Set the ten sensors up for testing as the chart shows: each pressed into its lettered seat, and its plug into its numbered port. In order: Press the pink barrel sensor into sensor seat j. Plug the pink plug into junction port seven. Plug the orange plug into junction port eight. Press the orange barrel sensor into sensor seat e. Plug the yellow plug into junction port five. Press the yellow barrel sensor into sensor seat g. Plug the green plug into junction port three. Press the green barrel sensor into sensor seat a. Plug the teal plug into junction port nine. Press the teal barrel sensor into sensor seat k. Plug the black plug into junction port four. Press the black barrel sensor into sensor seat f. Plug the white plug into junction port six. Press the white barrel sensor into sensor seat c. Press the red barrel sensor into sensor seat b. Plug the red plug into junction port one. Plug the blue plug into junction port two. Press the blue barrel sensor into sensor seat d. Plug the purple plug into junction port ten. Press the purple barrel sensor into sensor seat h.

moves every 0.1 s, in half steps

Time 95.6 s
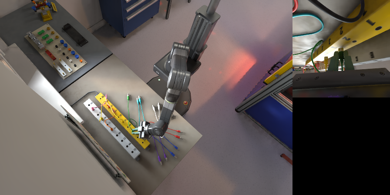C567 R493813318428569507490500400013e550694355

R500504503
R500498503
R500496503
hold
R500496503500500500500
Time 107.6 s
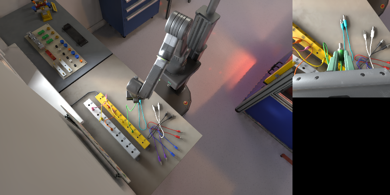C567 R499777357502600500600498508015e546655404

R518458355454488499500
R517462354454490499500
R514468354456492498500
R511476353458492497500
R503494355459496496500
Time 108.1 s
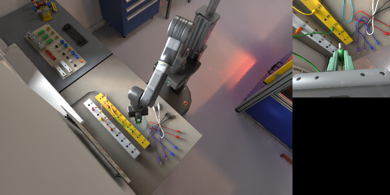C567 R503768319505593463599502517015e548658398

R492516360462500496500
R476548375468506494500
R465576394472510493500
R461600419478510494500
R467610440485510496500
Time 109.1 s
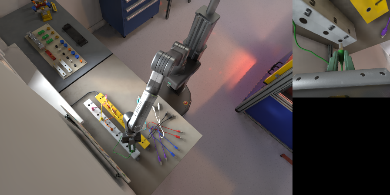C567 R494797284505577436600501508015e531683371

hold
R500506503502498499500
R498512504500498497500
R498514501
R500512503
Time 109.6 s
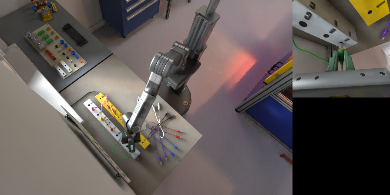C567 R493800284506577436600499509015e530684370

R502512503
R501512502
R500508503
R500500503
hold
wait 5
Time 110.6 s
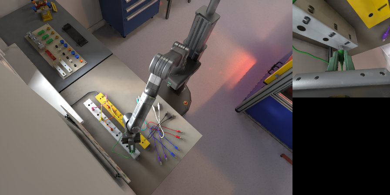C567 R494802284506577436600499509015e530686369

R500510503
R500520503
R500520503
R500510503
hold
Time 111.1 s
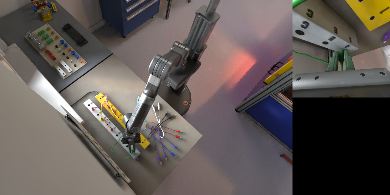C567 R494804284506576435600500509015e529687368

hold
R500504503
R500498503
R500496503
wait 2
R498498504
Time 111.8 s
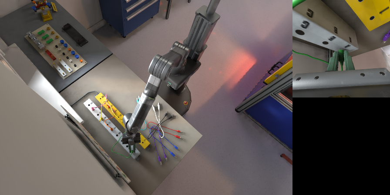C567 R494804284506576436600500509015e529687368

R498500504500500500514
R498500504501500502512
hold
hold
R501494504
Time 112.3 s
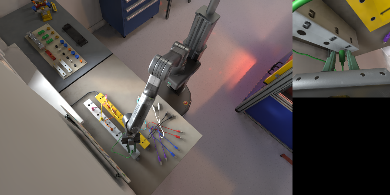C567 R493804284506577436600500509027e529687368

R499468518
R498438537
R500406553502500499500
R507394565503498498500
R530404580513492498500
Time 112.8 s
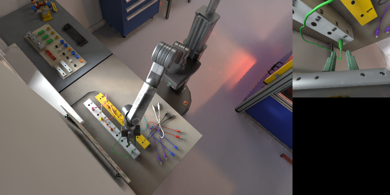C567 R493790292506577437600500509027e533674380

R556426593525488496500
R569454608535486496500
R569478621542486496500
R558506629549490495500
R547528635555492496500
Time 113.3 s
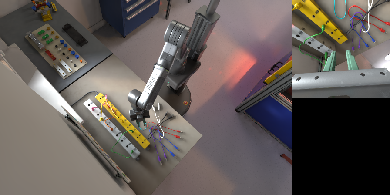C567 R509777323515592465598491519027e545659396

R538542639560494497500
R529546641563496500500
R517548635566496505500
R506546626569496508500
R485548599569496515500
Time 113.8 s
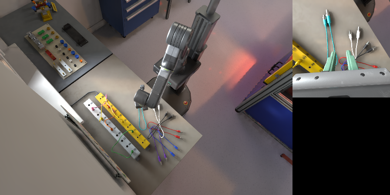C567 R515788358513597520598483515027e547661392

R468552570569496521500
R451566532566494528500
R444580505560492530500
R456584495543492523500
R476576498524494515500
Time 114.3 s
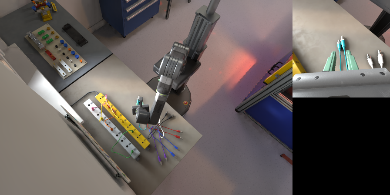C567 R503806366493574567599497514027e539685365

R491544502
R498516501
hold
R501500502500500500500
hold
R501502504500500500483
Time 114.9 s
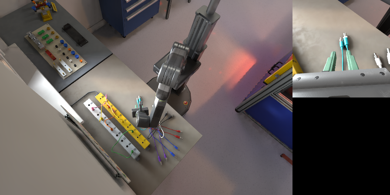C567 R502812366490571570599500515027e539691360

R500514523500496500500
R499528538498494501500
R499532531498494501500
R500530513
R500530503500500500500
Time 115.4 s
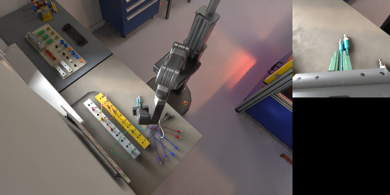C567 R502818371487571569598500519009e537694359

R500528500
R500522500
R501512502500500500516
R500504503
hold
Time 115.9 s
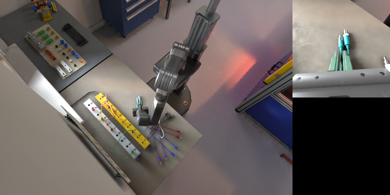C567 R502823371487571570598500518010e536698356

hold
R501500504
R500500513
R497498522
R496498528
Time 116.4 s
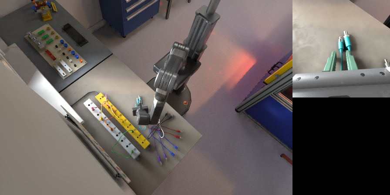C567 R502823373487570570598500518025e535698357

R496498528
R496498528
R497498525
hold
R500498507
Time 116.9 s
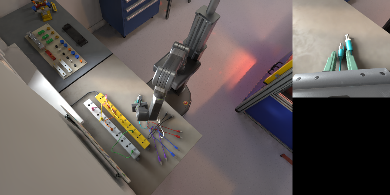C567 R501823379487571570598500518025e533696359

R501500502
hold
hold
hold
R499498508
R498498514500500500476
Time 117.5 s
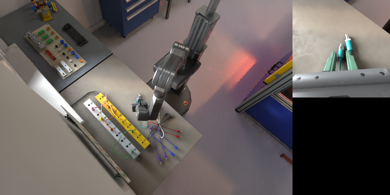C567 R501823380487571570598500518025e533696359

hold
R499500506
hold
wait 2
R500498503
R500484503
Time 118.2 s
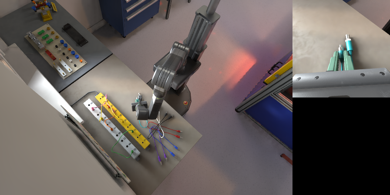C567 R500823381487570570598500518013e533696359

R501468502
R501450502
R501440502
R500458503
R500484503
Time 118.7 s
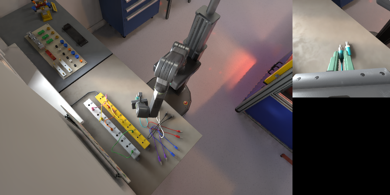C567 R500812381487571570598500518013e535687365

hold
R501500502
hold
hold
hold
R501500502
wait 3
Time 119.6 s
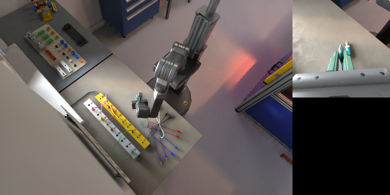C567 R500812381487570570598500518013e535687365

R502472499487506492500
R505444496471510485500
R504418495455514477500
R501406492445516474500
R490412487441516475500
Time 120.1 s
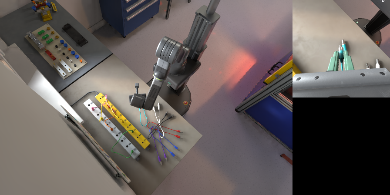C567 R501797379505589546599489511013e537668385

R476428485439516479500
R452444483438518484500
R429452483437518490500
R405460487439520496500
R385466494440520503500
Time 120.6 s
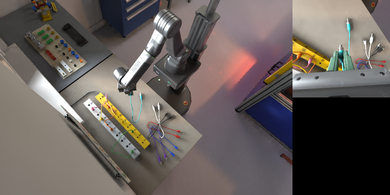C567 R489783375520598495598481505013e532658410

R375472504444520510500
R370478511448520514500
R371490512452518519500
R374506510454516522500
R400544493460510520500
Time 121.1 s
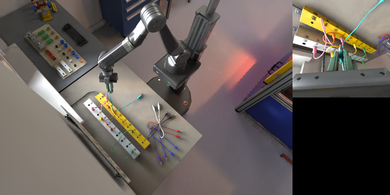C567 R455778376504585447600492495013e516663421

R429582476468506514500
R457608470477504510500
R479614479486502505500
R496594488
R505566496498500501500
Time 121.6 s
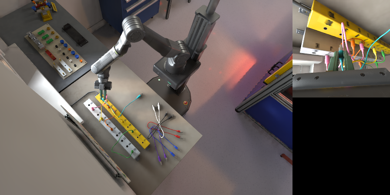C567 R439801372494571430600500491013e493682420

R507532500
hold
R504500499
hold
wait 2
R503498498
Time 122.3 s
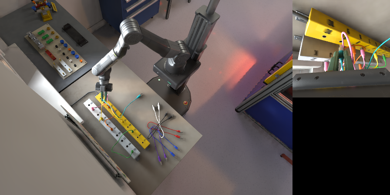C567 R440808372494571430600500491013e491684419

R505498496
hold
hold
hold
R501506502
R501512502
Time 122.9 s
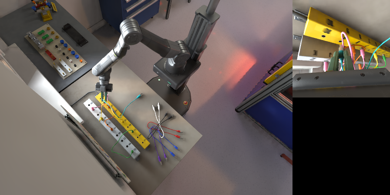C567 R440808371494571430600500491013e491685419

R501514502
R503510500
R503510500
R503510500
R503510500
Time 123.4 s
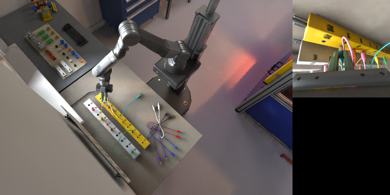C567 R440811371494571429600500491013e489687419

R503506500500502500500
hold
hold
R503510500
R503514500
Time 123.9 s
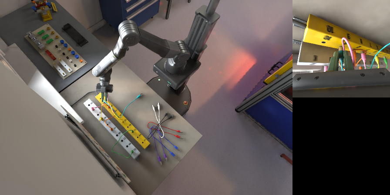C567 R440812372493570429600500490013e488687419

R503518500
R503516500
R503512500
hold
R503504500
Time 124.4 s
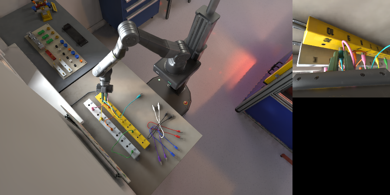C567 R440813372493569428600500491013e488688419

R503498500
R503496500
hold
hold
R503496500500500500515
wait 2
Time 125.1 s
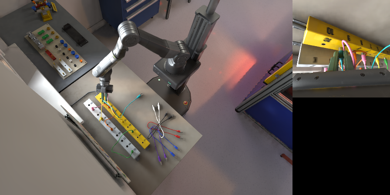C567 R440813371493571429600500490013e488688419

hold
hold
hold
R503486510
R505460526
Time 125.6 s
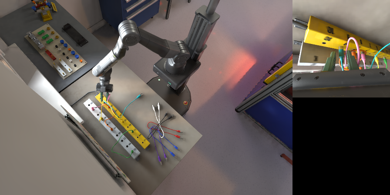C567 R440812372493571429600500490028e489687419

R508432544
R513408553500500497500
R530406543504500485500
R556420515511500469500
R575438493519502458500
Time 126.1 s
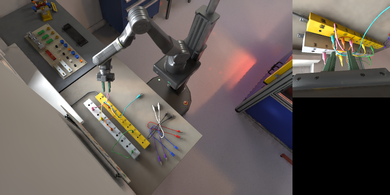C567 R446791382501573432599489490028e502672426

R580450487525506453500
R581466491531508454500
R581480494536510455500
R579494495543510457500
R578508496549510458500
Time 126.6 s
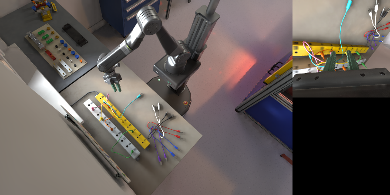C567 R469783380531585458584455471028e513665419

R574522499552510463500
R568532501556510468500
R565540503558510471500
R562544503560508477500
R559548505562506483500
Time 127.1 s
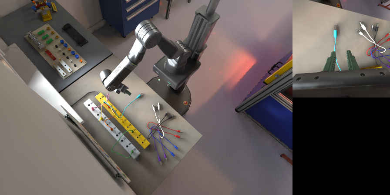C567 R486793381552585500568459439028e513671404

R555548506563504487500
R550550510564504494500
R546550511566502500500
R536552511555500503500
R522558506536500505500
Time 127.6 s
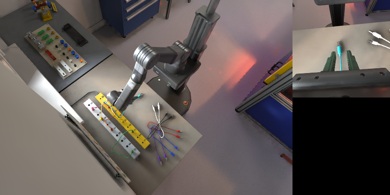C567 R497807383554572543565495425028e511686383

R511548504518500504500
R505522504
R502504503
hold
R500500500500500500500
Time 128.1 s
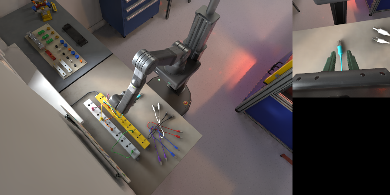C567 R498812383554571546565500424028e510691378

hold
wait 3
R502498503
hold
hold
hold
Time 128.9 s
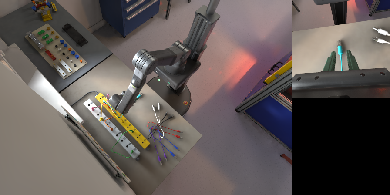C567 R498812383554571546565500424028e510691378

R522524526500494500500
R538546547500490500500
R533550537
R512538513
R501526502
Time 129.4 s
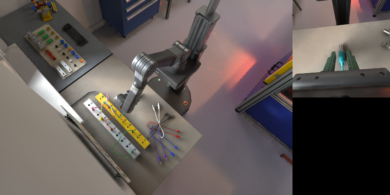C567 R503821390552570549569500427028e509696376

R500514500500500503472
R501504502
hold
hold
hold
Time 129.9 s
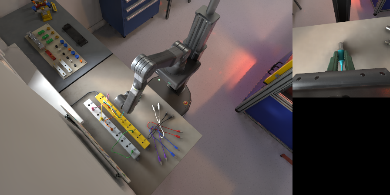C567 R503823390551571549569500427015e508697375

hold
R501496502
R501484502
R501468502
R501450502
R501442502
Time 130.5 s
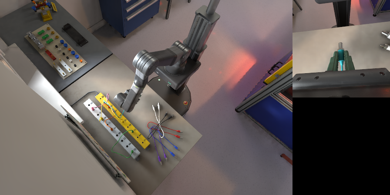C567 R503817390551571548569500427015e511692377

R501458502
hold
hold
hold
R486482488483500501500
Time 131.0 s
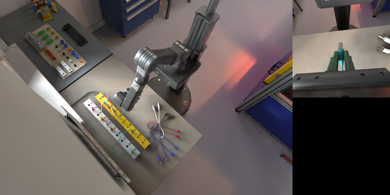C567 R503812389551571548569500427015e512688379

R466464475465502504500
R446442466450504508500
R433428461441504512500
R423414461436502518500
R419406463437500523500
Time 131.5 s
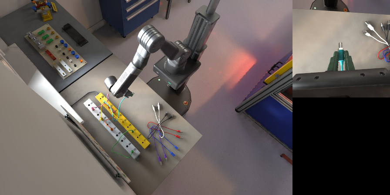C567 R486794380542590506569472434015e516672398

R415404467441496528500
R410406471443496531500
R401412472448494534500
R394420473452492536500
R387432470456492538500
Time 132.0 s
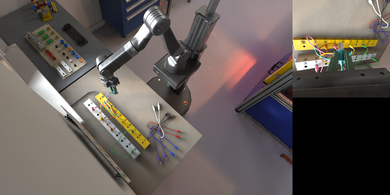C567 R460771371516591462582467454015e522661415

R381446470462492539500
R375466472467492540500
R373484471471492537500
R371504475473492538500
R375524482476492538500
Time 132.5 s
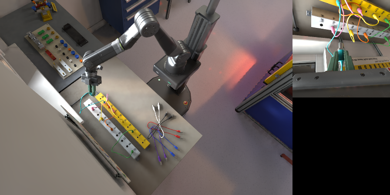C567 R426766364490578439594487469014e511667418

R406558489481492532500
R440590493488494524500
R473614498494496515500
R496620501496496508500
R506600501
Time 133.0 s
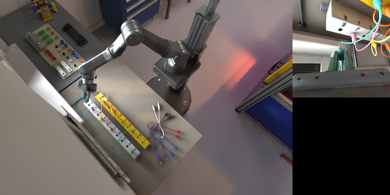C567 R414788363482571432597500474014e493683416

R508566501
R507530500
R506510501
hold
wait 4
R503498498
